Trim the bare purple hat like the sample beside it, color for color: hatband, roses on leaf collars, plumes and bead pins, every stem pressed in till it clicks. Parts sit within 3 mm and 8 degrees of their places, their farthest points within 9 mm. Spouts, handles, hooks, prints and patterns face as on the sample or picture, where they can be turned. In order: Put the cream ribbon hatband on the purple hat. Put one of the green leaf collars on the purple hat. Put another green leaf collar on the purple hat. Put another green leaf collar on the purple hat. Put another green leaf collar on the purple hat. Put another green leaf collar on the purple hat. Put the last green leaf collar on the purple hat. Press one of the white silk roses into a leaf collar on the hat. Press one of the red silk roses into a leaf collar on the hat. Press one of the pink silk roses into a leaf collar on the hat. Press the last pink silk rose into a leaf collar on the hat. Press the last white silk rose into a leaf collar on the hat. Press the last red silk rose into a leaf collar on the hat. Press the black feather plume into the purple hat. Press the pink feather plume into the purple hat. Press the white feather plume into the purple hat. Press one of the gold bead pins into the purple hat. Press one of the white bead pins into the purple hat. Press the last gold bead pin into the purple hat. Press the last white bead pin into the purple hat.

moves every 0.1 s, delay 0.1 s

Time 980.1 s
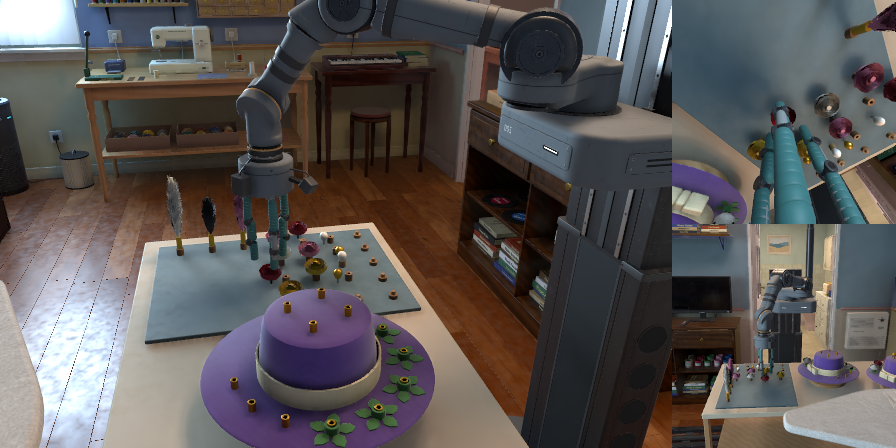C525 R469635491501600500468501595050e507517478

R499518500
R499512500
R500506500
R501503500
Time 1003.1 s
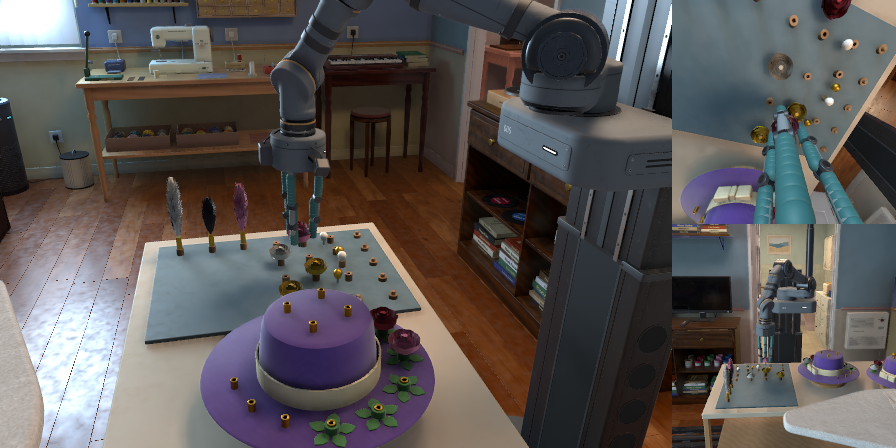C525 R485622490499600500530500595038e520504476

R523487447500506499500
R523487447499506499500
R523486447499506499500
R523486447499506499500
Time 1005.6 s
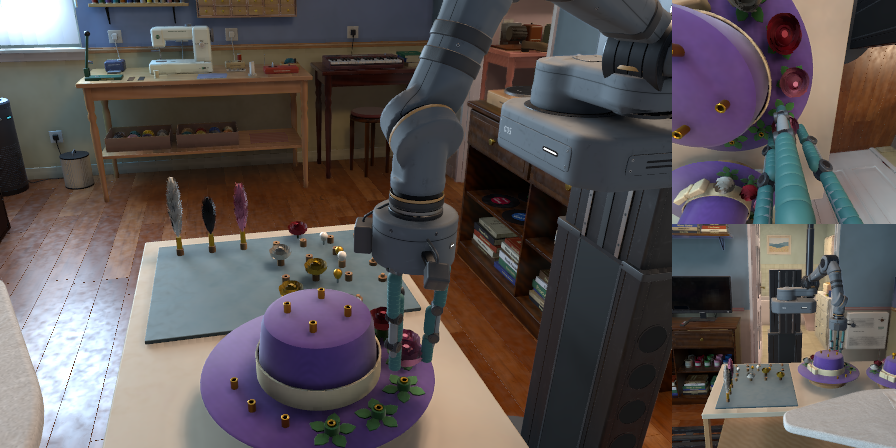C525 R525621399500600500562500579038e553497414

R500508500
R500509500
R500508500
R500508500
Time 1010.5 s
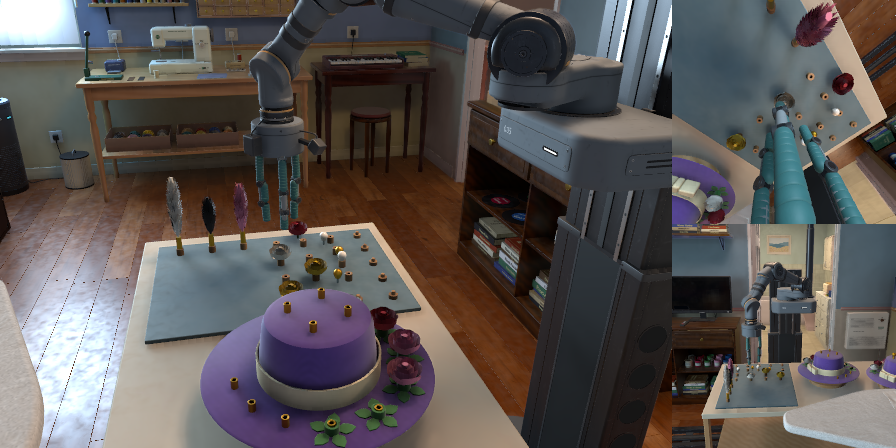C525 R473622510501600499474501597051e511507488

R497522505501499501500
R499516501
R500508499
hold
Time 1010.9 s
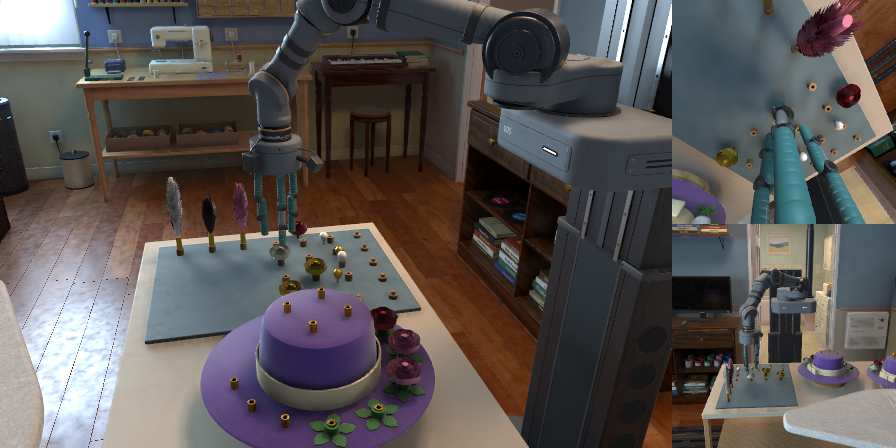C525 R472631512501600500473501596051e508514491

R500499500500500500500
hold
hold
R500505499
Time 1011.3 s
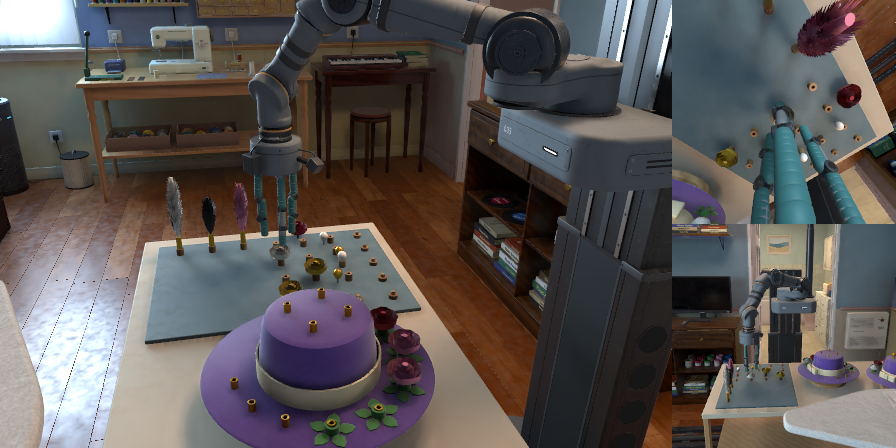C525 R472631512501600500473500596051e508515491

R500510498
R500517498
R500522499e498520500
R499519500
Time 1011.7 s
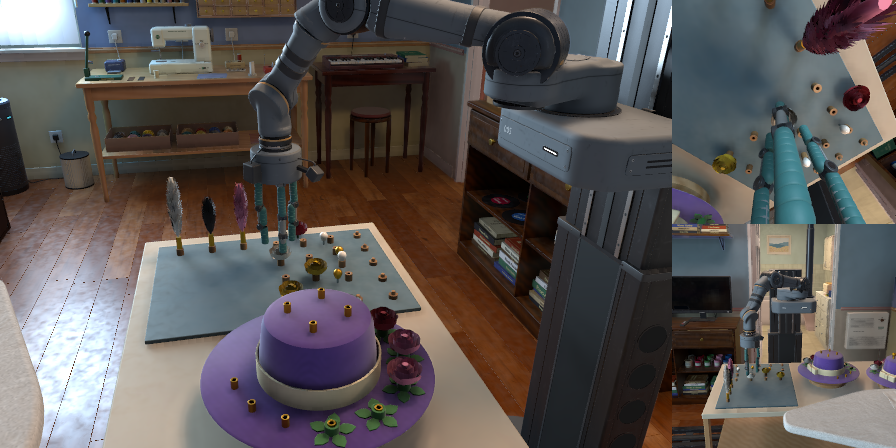C525 R472636511501600500473500596051e507518492

R500512500
R500507500
R500504500
hold
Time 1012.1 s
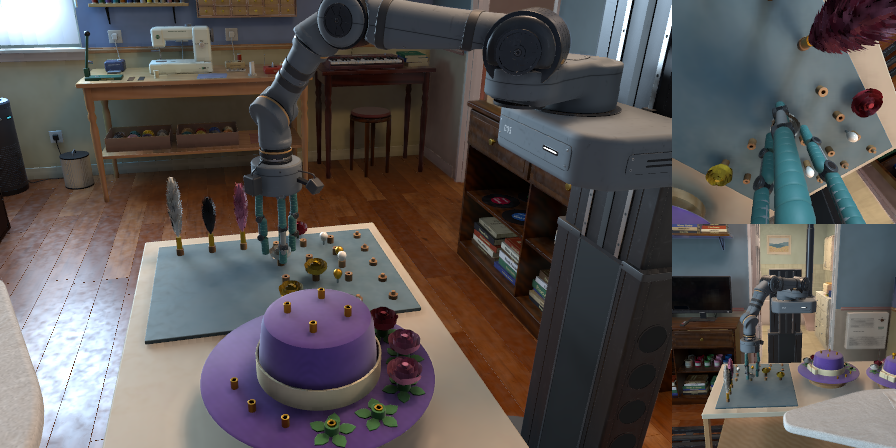C525 R472641511501600500473500596051e506524492

hold
R500499500500500500482
hold
R500500500
hold
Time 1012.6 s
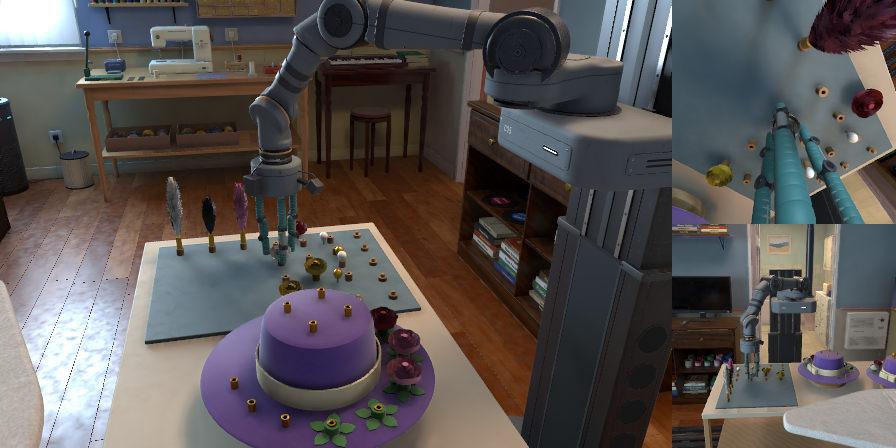C525 R472641511501600500473500596043e506524492

hold
hold
hold
R500500500500500500490
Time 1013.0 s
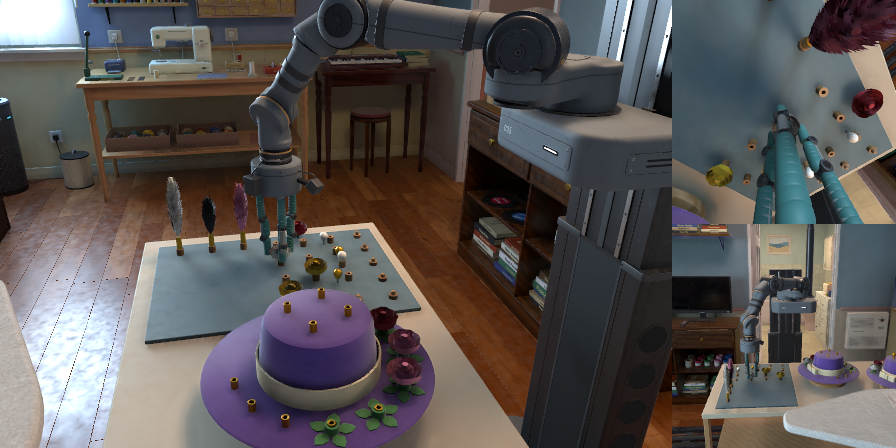C525 R472641511501600500473500596039e506524492

hold
hold
hold
hold
R500495500
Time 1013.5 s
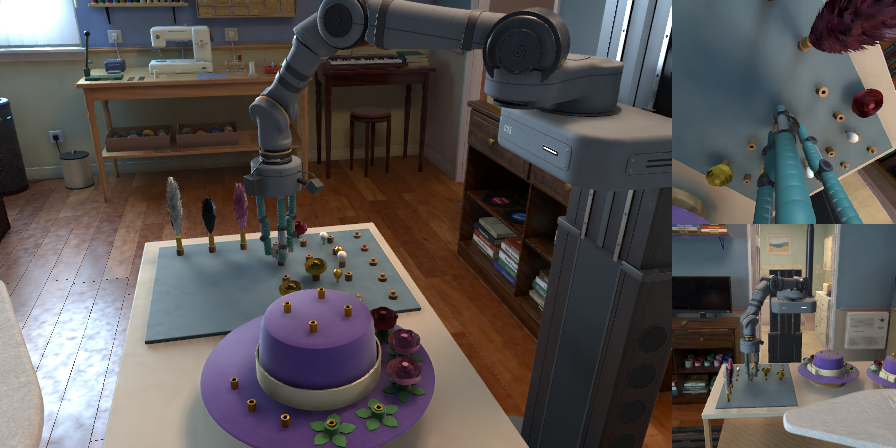C525 R472641511501600500473500596038e506524492

R501488498
R504480490
R508475479
R512473464
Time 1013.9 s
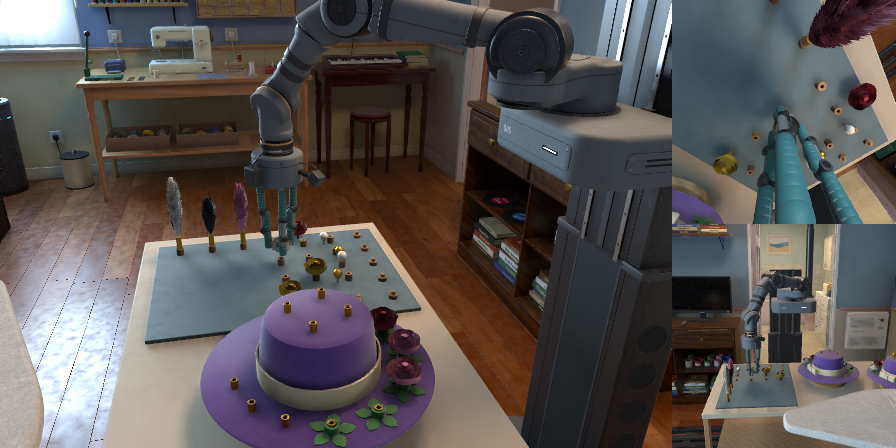C525 R473635508500600500473500596038e508519490

R516475453
R519478447
R519479445
R519480445
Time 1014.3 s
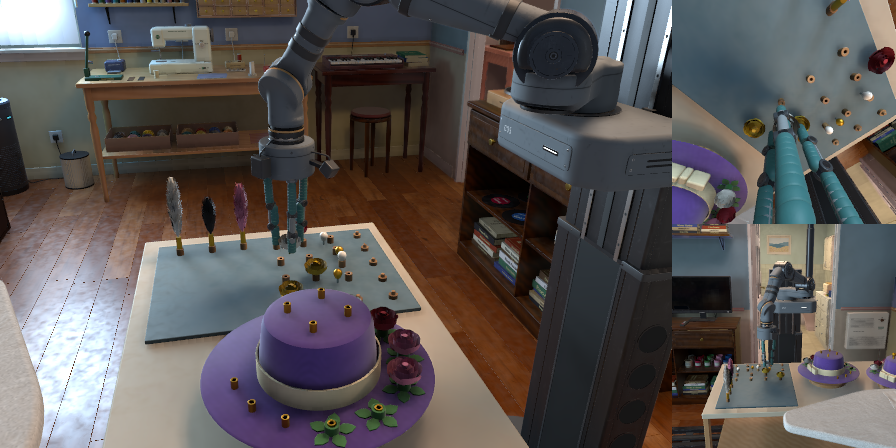C525 R480624488500600500473500596038e515506476

R519481446e520480462
R519482445e522483462
R519482445
R519481445
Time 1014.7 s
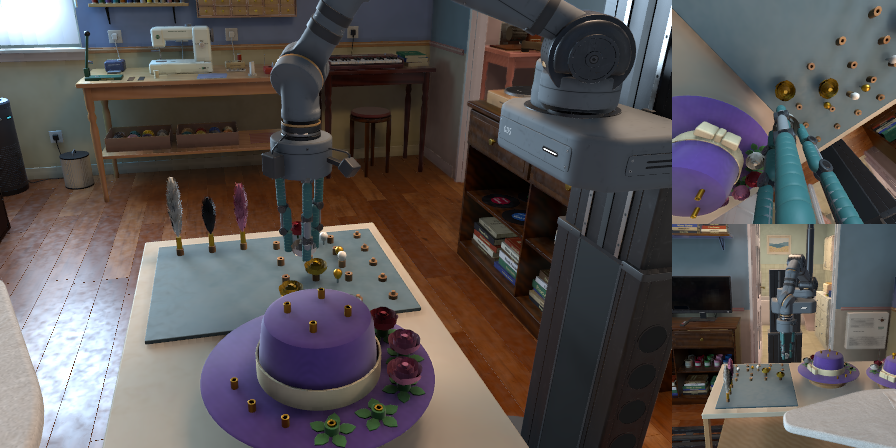C525 R488616464500600500473500596038e524497459

R519481446
R519481446
R519481446
R519482445
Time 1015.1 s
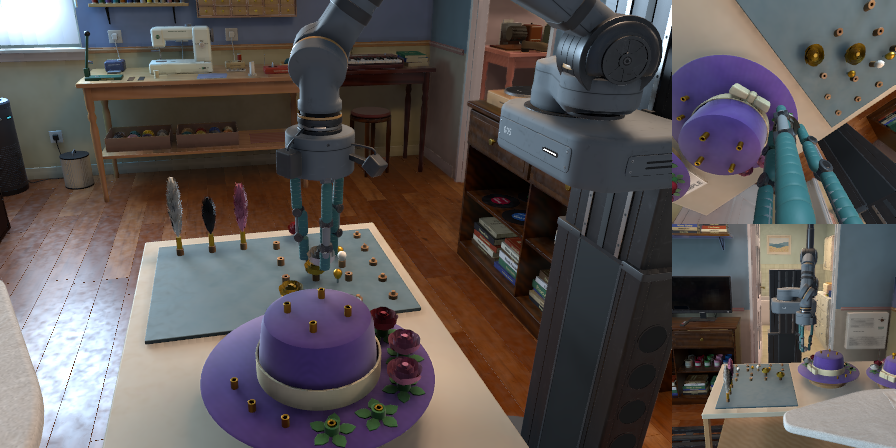C525 R497607440501600501473500596038e534489443

R519482445499500500500
R519481445
R519481446
R519486445e521499472
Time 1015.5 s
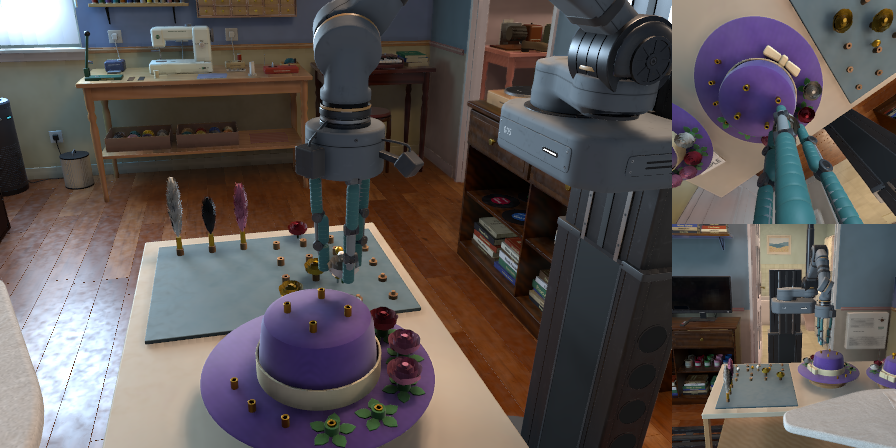C525 R505599416500600500473500596038e545484429

R518493446e517505472
R516503453e512509475
R512512463
R508520474
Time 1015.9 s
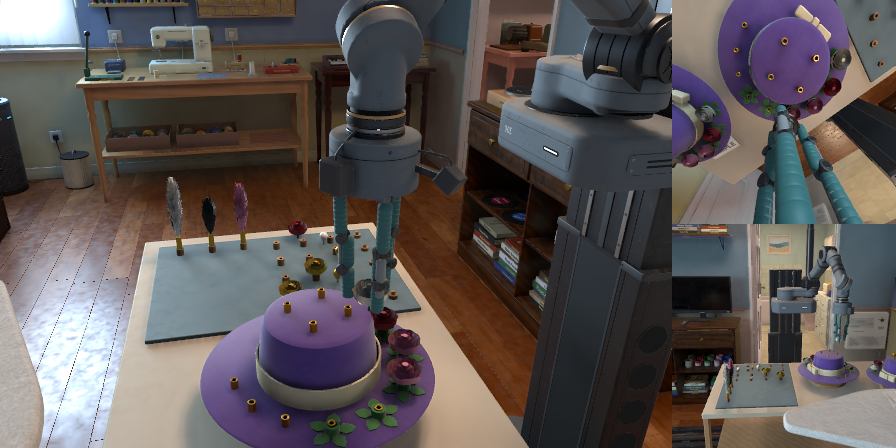C525 R513597394501600501473499596038e553485417

R506525482
R504528487
R503529491
R501530495
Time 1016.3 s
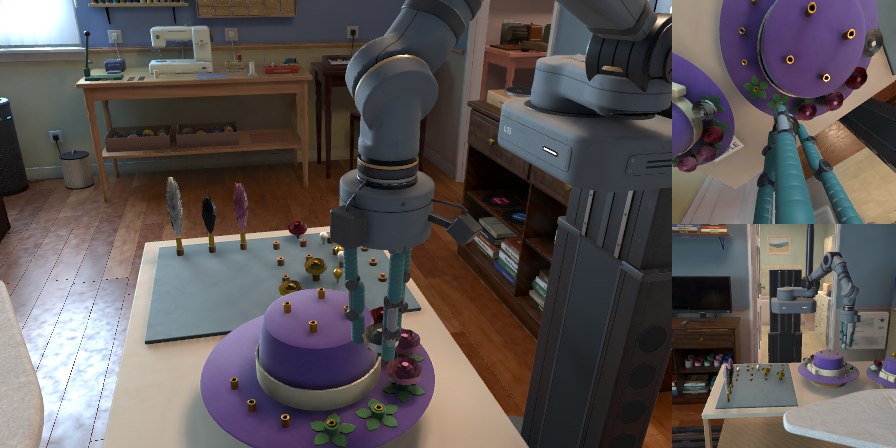C525 R516609387501600501473500596038e552493410

R500529498
R500523499
R500515500
R500507500
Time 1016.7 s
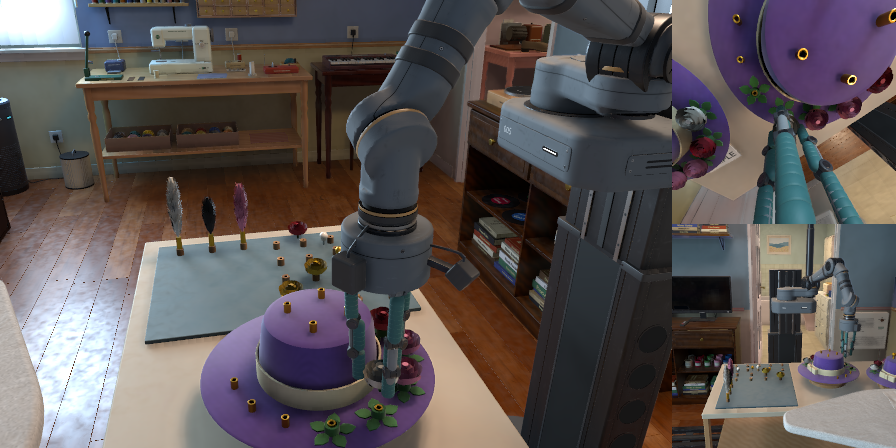C525 R516620385501600500473500596038e548501407

hold
hold
R499503500
R499508500
R499510500500500499500
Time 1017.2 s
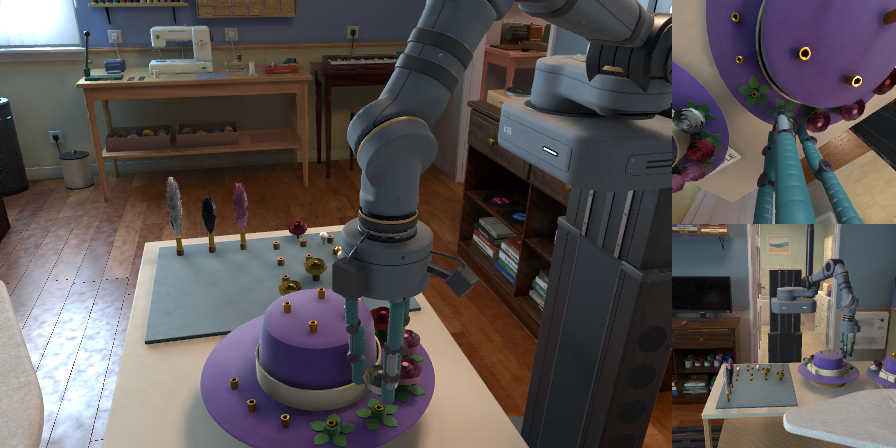C525 R516622385500600500473500596038e548502407

R500509500
R500508500
R501508500
R500508499
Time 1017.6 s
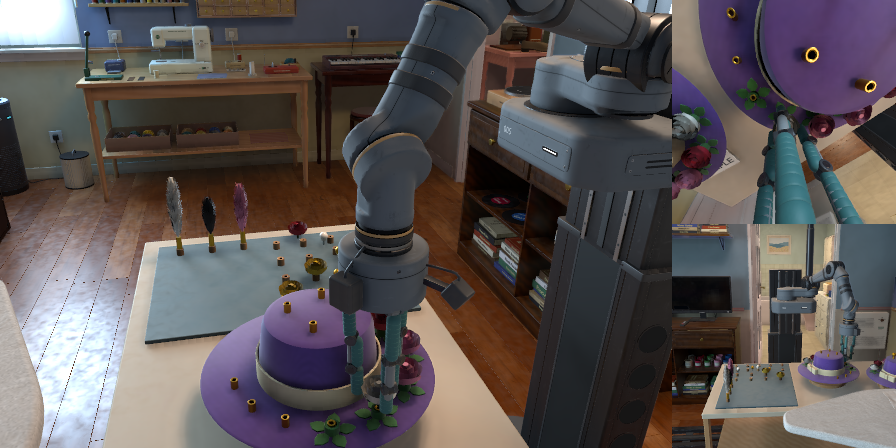C525 R515626386501600500473500596038e546506406

R500508499
R500508500
R500508500
R500510500
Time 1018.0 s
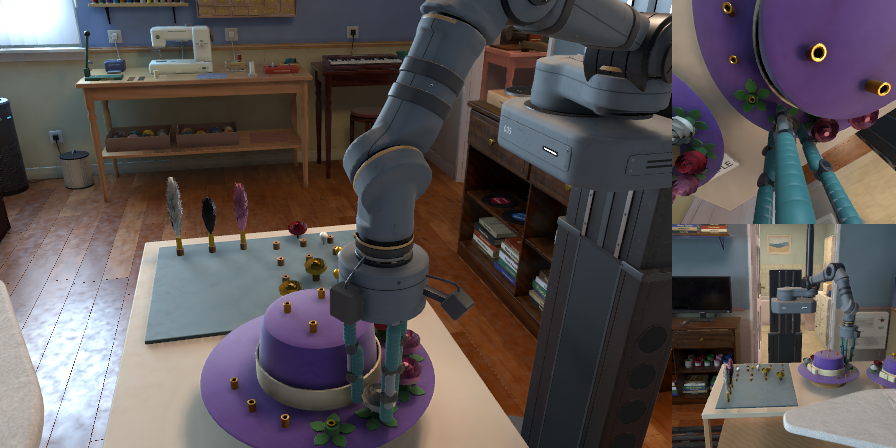C525 R516628385501600500473500596038e545508405

R500513500
hold
hold
R500507500
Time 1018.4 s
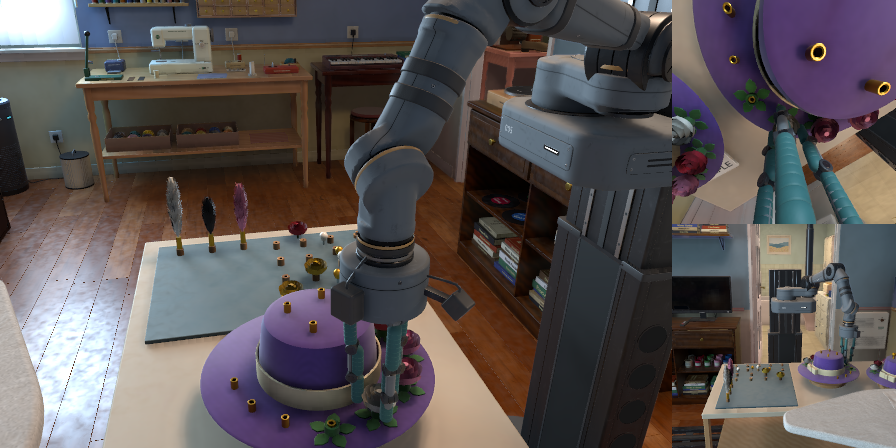C525 R516628385501600500473500596038e545508405

R500501500500500500512
R500500500
hold
hold
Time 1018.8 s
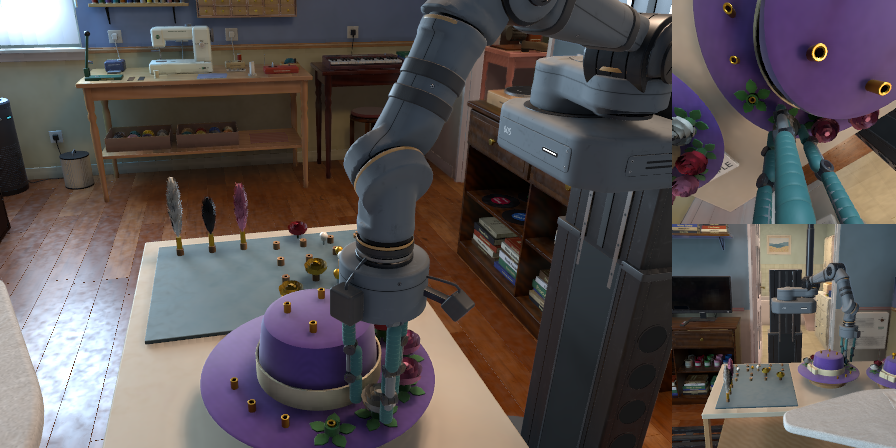C525 R515629385501600501473500596044e545508405

R500499500
hold
hold
hold
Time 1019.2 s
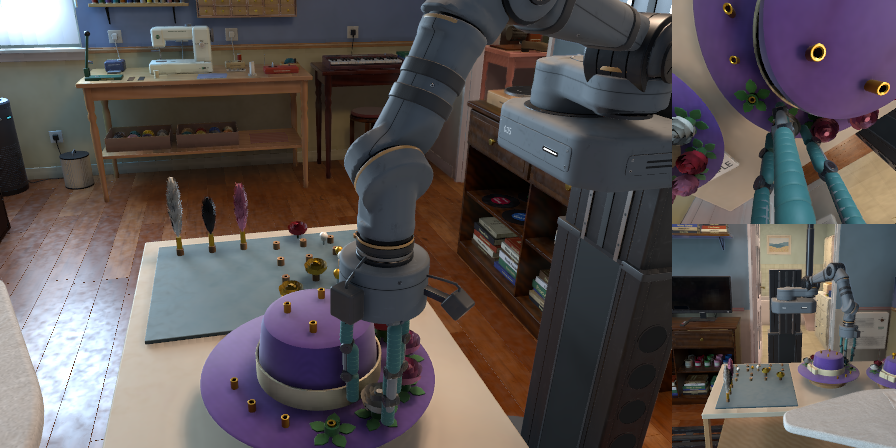C525 R516628385501600500473500596050e545507405

R500494500
R500487500e506492503
R500475502
R499464504
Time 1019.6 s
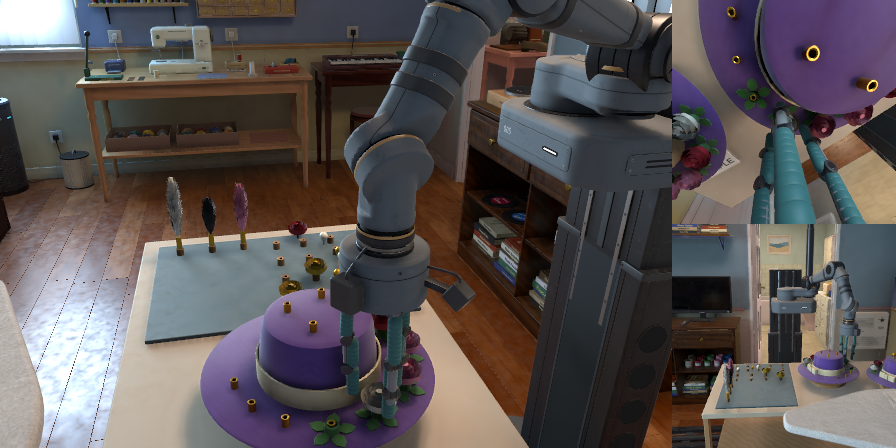C525 R516624385501600500473500596050e547506406

R497454512500501500500
R495450521500502499500
R493457535501503499500
R490470547501504500500
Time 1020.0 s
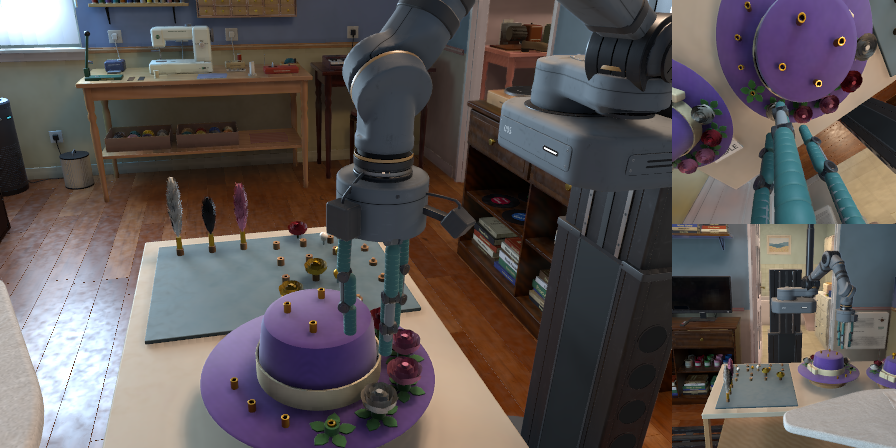C525 R514604392500600500475501597050e551491412

R487487555500505499500
R486500559501505499500e488495531
R486509560501505499500e486501531
R486512559501505500500e485503531
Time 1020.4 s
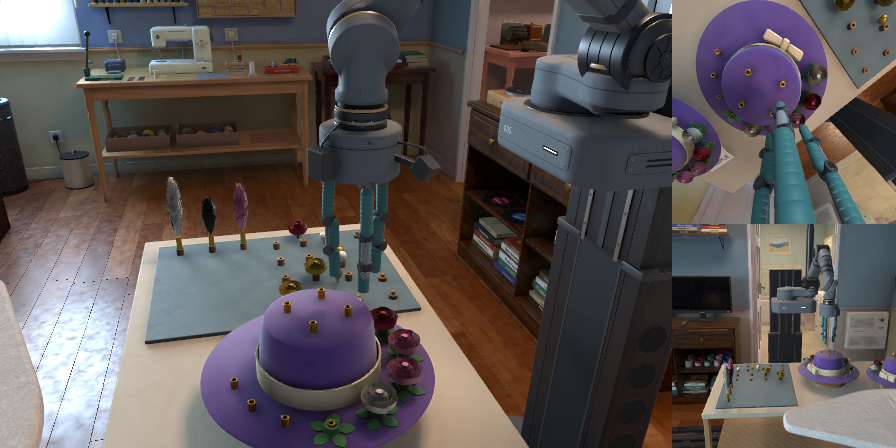C525 R508599416501600500482500598050e549483426

R487513559501505500500
R487513559501505500500
R486513559501505500500
R486512559500505500500
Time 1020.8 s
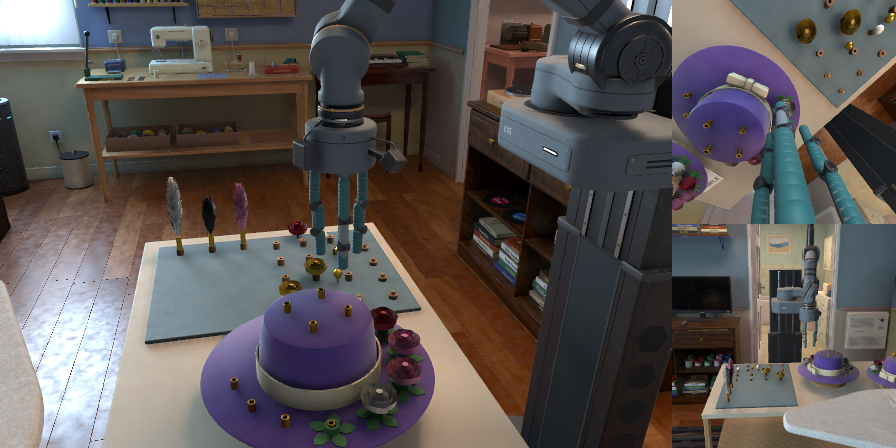C525 R502605442501600500489500599050e541485441

R487512558500505500500
R486512558501505500500
R486512558501505500500e484514535
R487512558501505501500e486514537
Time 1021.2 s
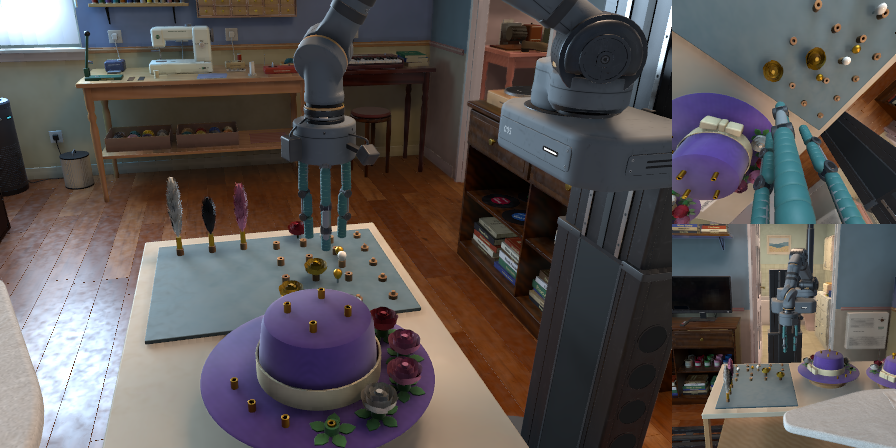C525 R496610467501600499497501600050e532489457

R487512558501505501500e485515537
R487512558500505500500e485517538
R487513558500505500500
R487512558501505501500
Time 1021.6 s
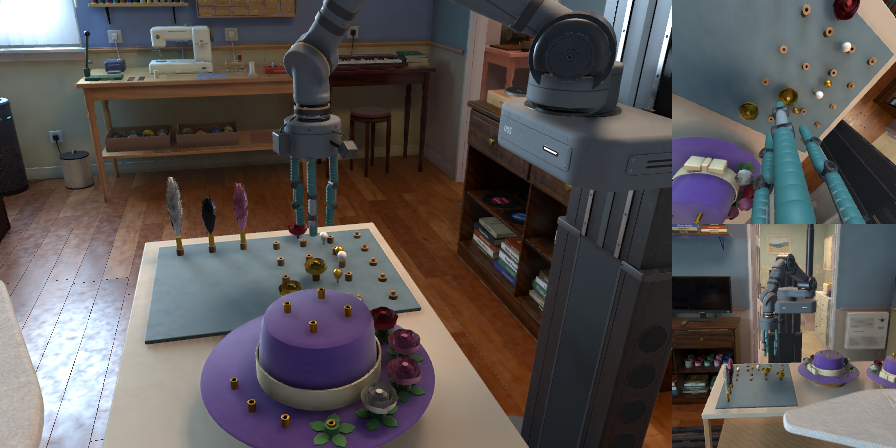C525 R490616493501600499504501600050e525496474

R487512558501505501500
R486512558501505501500
R486513558500505501500
R487512556500505501500
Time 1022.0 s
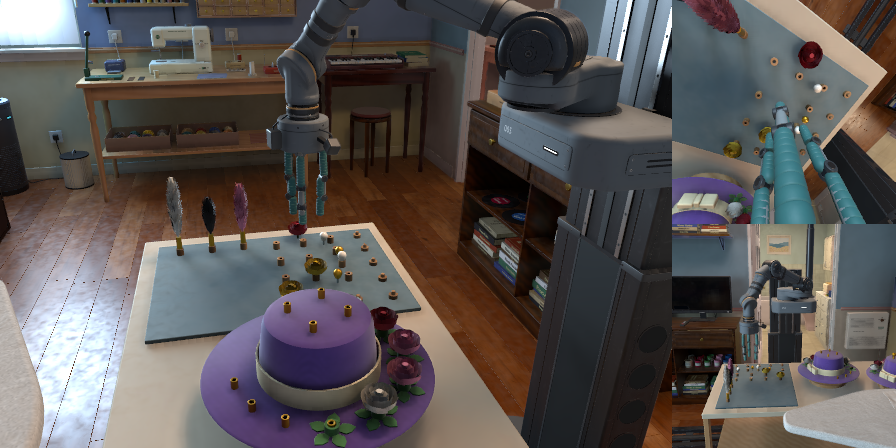C525 R484621518501600499512501599050e518504492

R489511549501504501500
R491510541501503501500
R492511533501503501500
R493512526
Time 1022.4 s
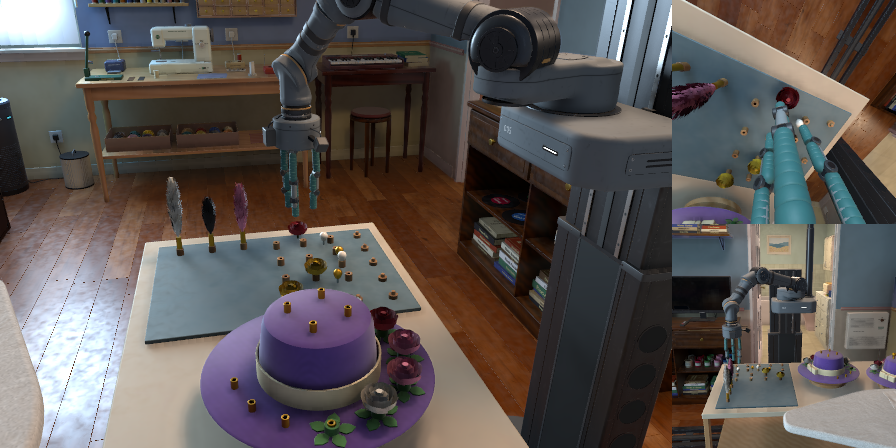C525 R480627539501600499518501598050e513513508

R496513515500501500500
R499512505e499513504
R499507500501500501500
hold
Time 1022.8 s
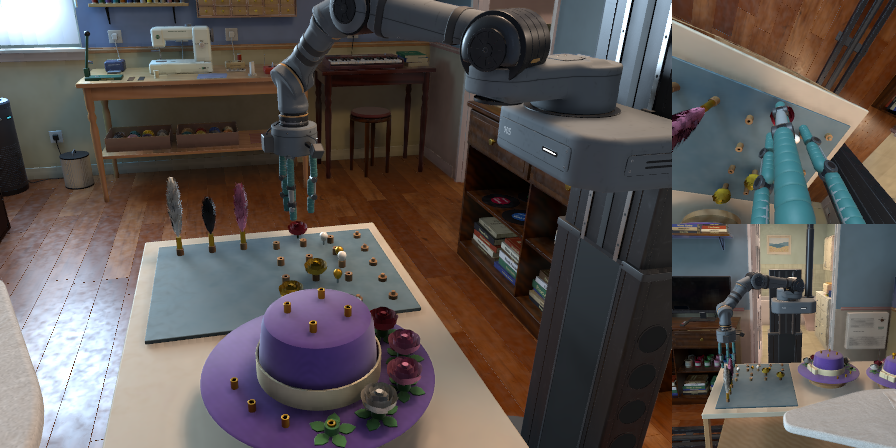C525 R478632544501600499519501598050e511520514

hold
hold
R501505500
R501510499
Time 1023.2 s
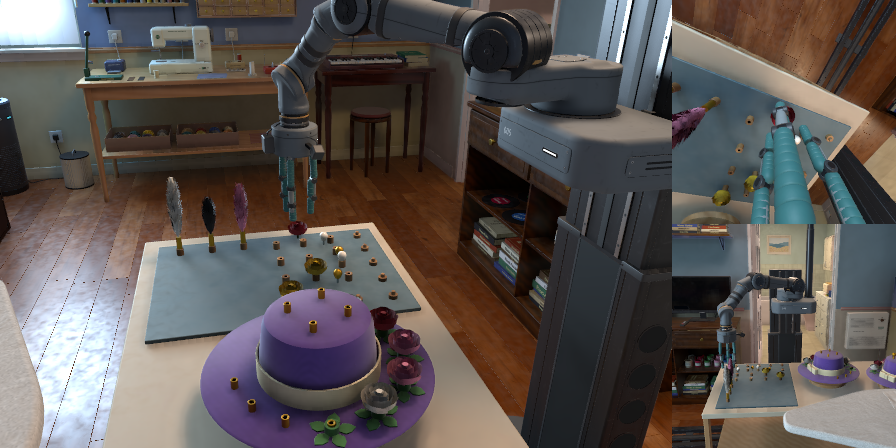C525 R478632544500600500519500598050e512520513

R500517499
R500521499
R500519500
R500513500
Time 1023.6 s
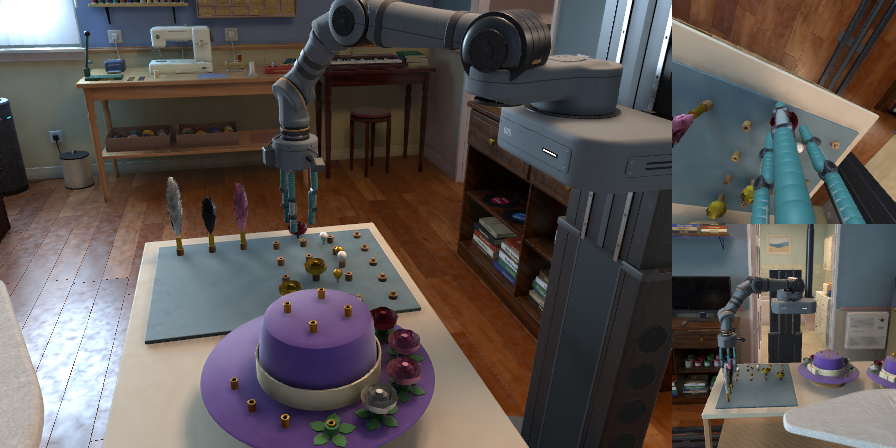C525 R478640544501600499519500598050e511525514

R500506500
R500503500
hold
hold
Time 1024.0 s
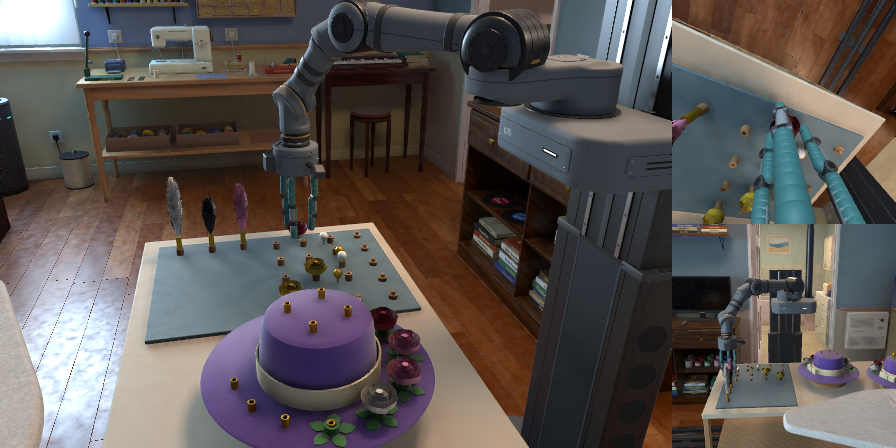C525 R478643544500600500519500598050e510528515

R500500500500500500482
hold
hold
hold
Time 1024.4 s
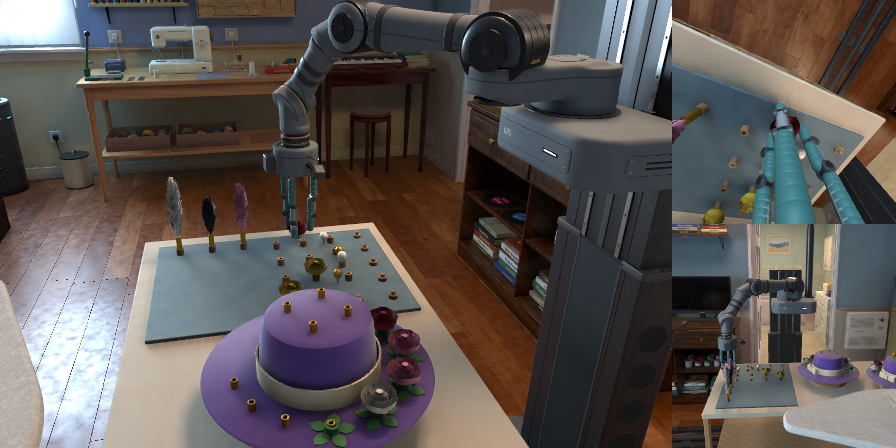C525 R478643544500600500519500598042e510528515

hold
hold
hold
R500500500500500500490
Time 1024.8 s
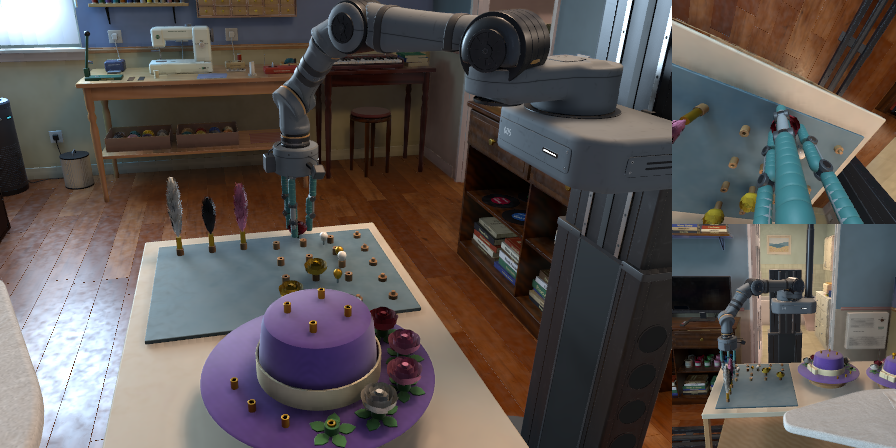C525 R478643544500600500519500598039e510528515

hold
hold
hold
hold
R500494500
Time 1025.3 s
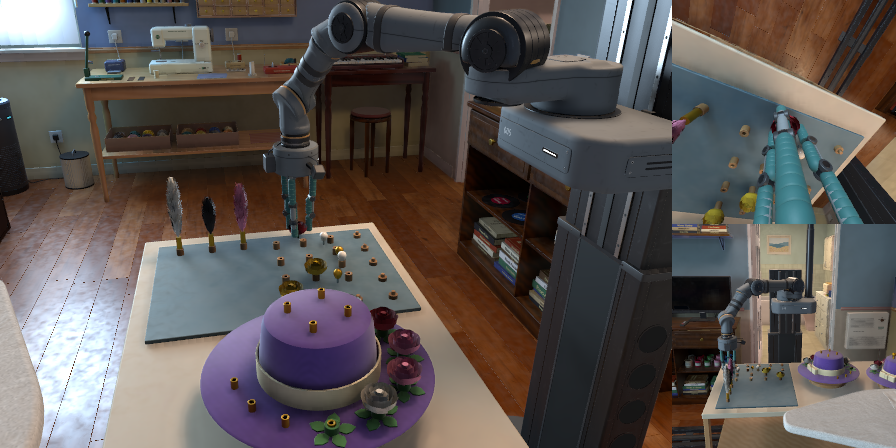C525 R478643544500600500519500598038e510528515

R500487498
R501479490
R503473480500498500500
R505471466500497499500
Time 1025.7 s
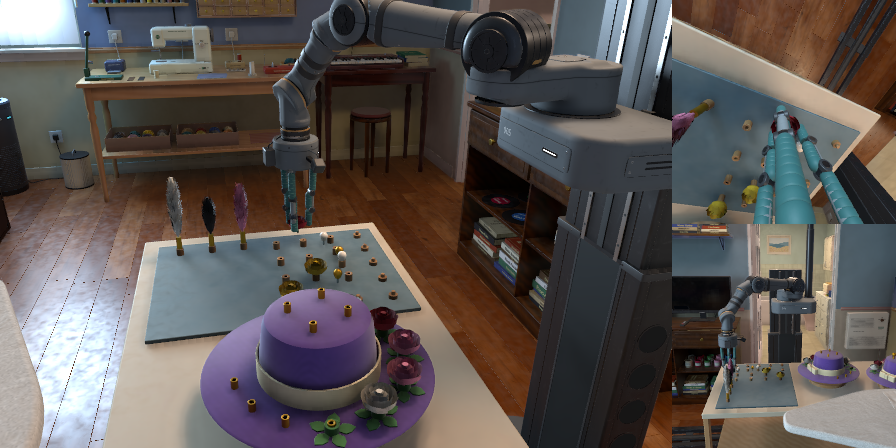C525 R478637542500600500519500598037e511524513

R506473454499496499500
R507478447500495499500
R508482443500495499500e510478457
R507484442499495499500
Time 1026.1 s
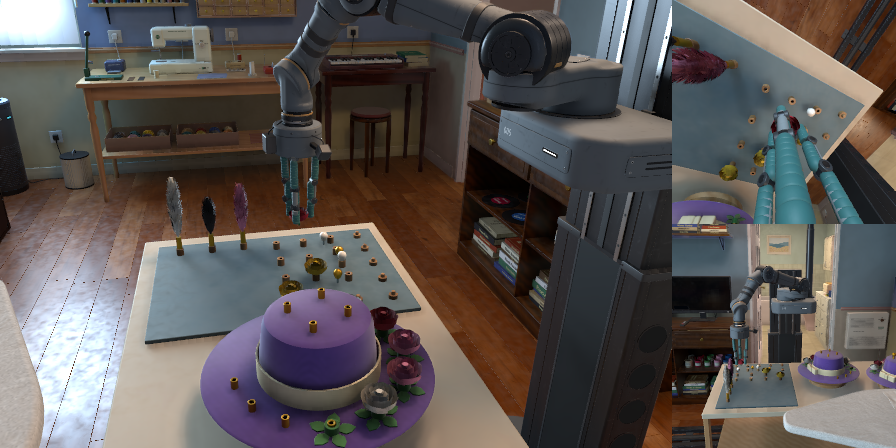C525 R481626524499600500513500599037e515510498

R507485443499495499500
R507486443500495499500
R508486443500495499500
R508486443499494500500
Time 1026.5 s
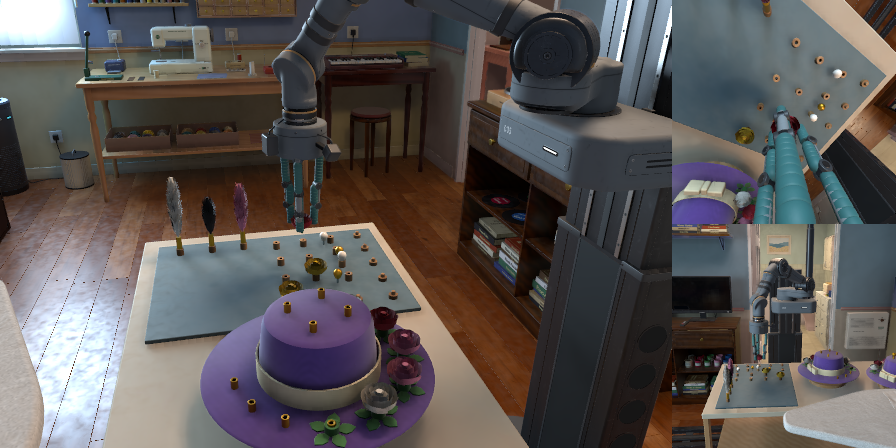C525 R484619499500600500506500600037e520501480

R507486442499494500500
R507486443499495499500
R507486443500495499500e515490461
R507485443500495500500
